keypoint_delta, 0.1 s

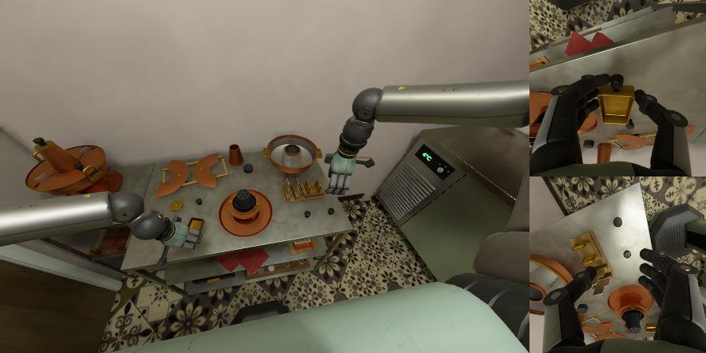R 257 515 424, -1 100 0, -11 0 -99, 64, tips 0 -41 145, 23 40 147, 0 40 146, -23 39 146. L -294 659 263, 4 97 22, -98 0 18, 50, tips 0 32 144, 23 -19 144, 0 -35 147, -23 -35 147. Base. Head -10 48. Camera 730, 0 75 66, 100 0 0

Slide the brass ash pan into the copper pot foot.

R500500500499500504498500495t500499500m500500500r500500500 L499500499516499499486500505t500479494i500500500m500518497r500517497 B500498504
